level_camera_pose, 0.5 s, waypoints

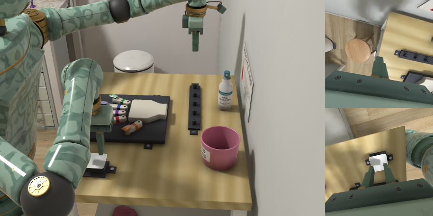R -183 656 776, 1 100 1, -100 1 8, 27. L 103 621 1268, 1 100 1, -8 1 -100, 0. Base. Camera 725, -1 57 82, 100 2 0
R454664444501600501400501508027 L526655567501600501492501400000 B500500500

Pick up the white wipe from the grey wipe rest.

R454668444501600501400501508027 L529653558501600497505497400000
